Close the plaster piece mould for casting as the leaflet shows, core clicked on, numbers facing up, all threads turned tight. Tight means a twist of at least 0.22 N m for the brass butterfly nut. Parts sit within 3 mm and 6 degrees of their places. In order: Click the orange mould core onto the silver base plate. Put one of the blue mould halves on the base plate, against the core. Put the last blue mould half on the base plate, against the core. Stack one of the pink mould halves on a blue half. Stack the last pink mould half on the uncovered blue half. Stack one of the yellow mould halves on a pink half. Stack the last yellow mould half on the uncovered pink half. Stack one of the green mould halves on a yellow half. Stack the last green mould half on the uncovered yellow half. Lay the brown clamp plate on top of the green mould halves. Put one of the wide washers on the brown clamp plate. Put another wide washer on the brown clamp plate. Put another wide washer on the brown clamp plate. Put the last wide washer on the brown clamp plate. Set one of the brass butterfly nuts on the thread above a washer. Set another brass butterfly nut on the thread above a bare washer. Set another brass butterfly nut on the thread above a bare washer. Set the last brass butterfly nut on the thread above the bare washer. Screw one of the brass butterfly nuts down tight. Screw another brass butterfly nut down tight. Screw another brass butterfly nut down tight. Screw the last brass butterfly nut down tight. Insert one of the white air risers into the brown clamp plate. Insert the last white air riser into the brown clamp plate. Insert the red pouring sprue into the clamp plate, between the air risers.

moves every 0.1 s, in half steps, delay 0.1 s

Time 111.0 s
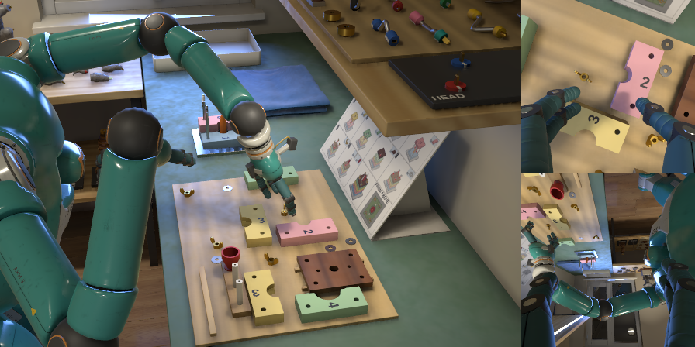C531 R452637484487564576401500483126t500425646i512574647m488574647e441664408 L513697544532594513536500407069t500544646i512457647m488457646e447618588

L508520476498530501500
L504514489499514498500
L501508497
L500502500500500500500
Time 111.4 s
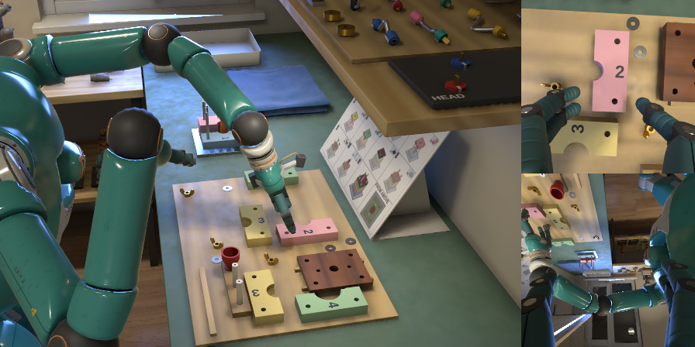C531 R452637484487564576401500483126t500425646i512574647m488574647e441664408 L515701539534594506517500402069t500544646i512457647m488457646e447621588

hold
L500500500
L500504500
L500518500
L501532502500498500500
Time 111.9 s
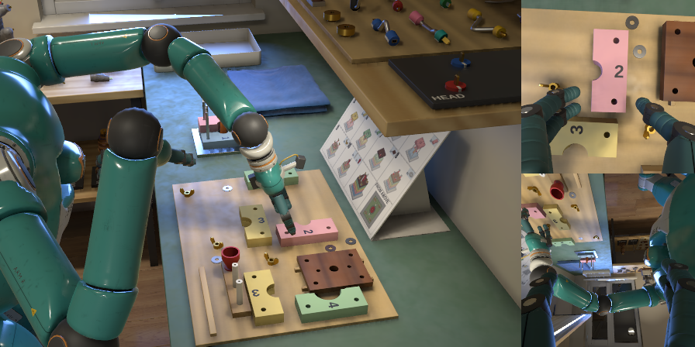C531 R452637484487564576401500483126t500425646i512574647m488574647e441664408 L515702539534594506518500402069t500544646i512457647m488457646e448622587

L501542502
L500542500
L502526499
L500510500
